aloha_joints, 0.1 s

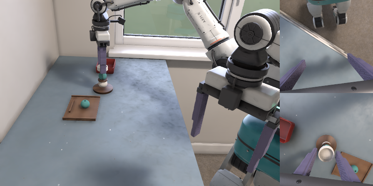R joints -2 136 -52 71 -24 71 154, 238 -708 110, 0 0 -100, 46 89 0, 57. L joints 117 -1 -82 80 -64 102 -95, 365 -74 193, 0 0 -100, 0 100 0, 128. Torso joints 214. Base. Camera 782 78 555, -61 -61 -51, -73 68 6
[2.049, -0.018, -1.426, 1.388, -1.116, 1.773, -1.653, 1.00, -0.042, 2.366, -0.916, 1.244, -0.426, 1.243, 2.689, 0.44, 0.214, 0.000, 0.000, 0.000]

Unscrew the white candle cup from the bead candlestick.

[2.048, -0.018, -1.426, 1.388, -1.116, 1.773, -1.653, 1.00, -0.041, 2.364, -0.914, 1.243, -0.429, 1.244, 2.682, 0.13, 0.214, 0.000, 0.000, 0.000]
